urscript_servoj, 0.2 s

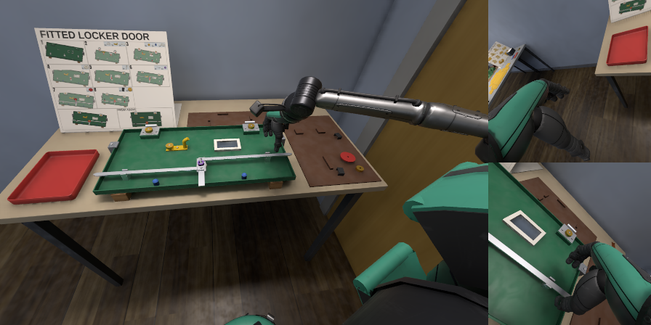R joints 86 83 -89 116 53 -62 58, 494 -381 115, -1 -4 -100, 96 -28 0, 61, tips 15 9 124, 23 85 126, 7 85 125, -10 40 66, -21 39 59. L joints 70 106 -49 131 77 -72 51, 399 399 260, 1 -1 -100, -94 -34 -1, 96, tips 15 12 123, 21 -106 124, 4 -106 125, -13 -107 122, -28 -104 102. Torso joints 267. Base. Head -30 40. Camera 117 -43 499, 60 -38 -70, -49 -87 5
servoj([1.5089, 1.4568, -1.5515, 2.0186, 0.9274, -1.0847, 1.0096]) # right
rq_move(92) # right
set_thumb([0.015, 0.009, 0.124]) # right
set_index([0.023, 0.085, 0.126]) # right
set_middle([0.007, 0.085, 0.125]) # right
set_ring([-0.010, 0.040, 0.066]) # right
set_little([-0.021, 0.039, 0.059]) # right
servoj([1.2214, 1.8457, -0.8589, 2.2833, 1.3516, -1.2647, 0.8964]) # left
rq_move(0) # left
set_thumb([0.015, 0.012, 0.123]) # left
set_index([0.021, -0.106, 0.124]) # left
set_middle([0.004, -0.106, 0.125]) # left
set_ring([-0.013, -0.107, 0.122]) # left
set_little([-0.028, -0.104, 0.102]) # left
set_torso([0.267])
set_base([0.000, 0.000, 0.0000])
set_head([-0.5185, 0.6915])

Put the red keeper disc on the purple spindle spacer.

servoj([1.4886, 1.5942, -1.5371, 1.9825, 1.0654, -0.9390, 0.7527]) # right
rq_move(85) # right
set_thumb([0.015, 0.007, 0.124]) # right
set_index([0.023, 0.086, 0.125]) # right
set_middle([0.007, 0.086, 0.125]) # right
set_ring([-0.010, 0.041, 0.065]) # right
set_little([-0.021, 0.039, 0.060]) # right
servoj([1.2211, 1.8450, -0.8586, 2.2832, 1.3505, -1.2655, 0.8968]) # left
set_base([0.000, 0.000, -0.0001])
set_head([-0.5175, 0.6906])
